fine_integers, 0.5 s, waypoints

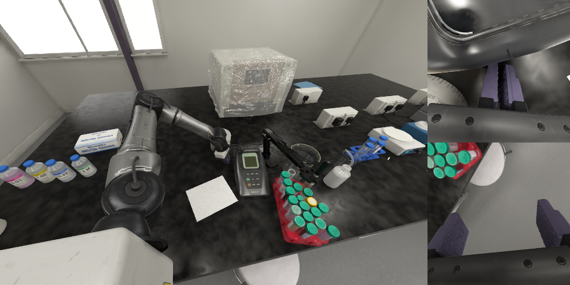R 621 8 336, 0 15 -99, 73 -67 -11, 94. L 335 561 18, 25 -9 -96, -58 -81 -8, 8. Camera 175 80 645, 13 70 -70, 98 -18 0
62094,773,33632,-27446,-12025,-865,9400,33534,56141,1768,29518,-9690,4262,760

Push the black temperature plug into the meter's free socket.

62080,799,33631,-27443,-12029,-865,9400,33384,56188,7690,29541,-9704,4264,37
